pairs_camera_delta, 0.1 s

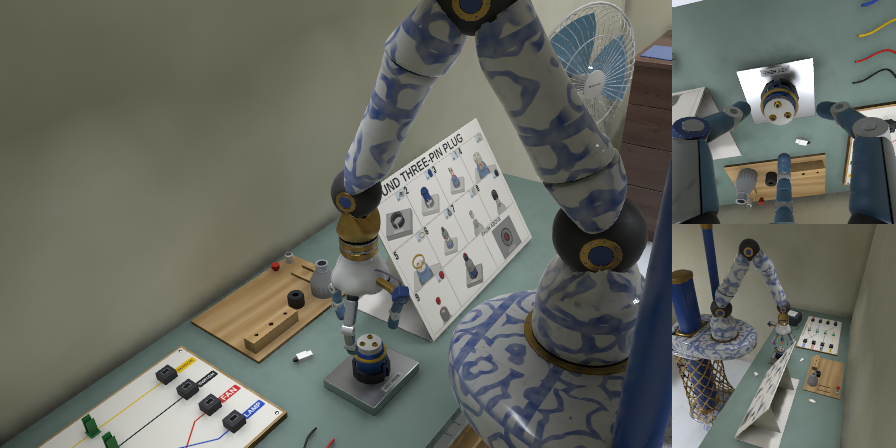R 43 169 1035, 6 86 51, -98 14 -12, 84, tips 0 -50 147, 43 25 147, -43 25 147. Base. Camera 795, -8 -86 -51

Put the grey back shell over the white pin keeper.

position x=-49 y=-15 z=+14 rotation rx=+1.5 ry=+3.4 rz=+6.8 grip=+2 thumb thumb_x=+0 thumb_y=+0 thumb_z=+0 index index_x=+1 index_y=+1 index_z=+0 middle middle_x=-1 middle_y=+1 middle_z=+0 | base forward=+0 left=+0 turn_left=+0.0
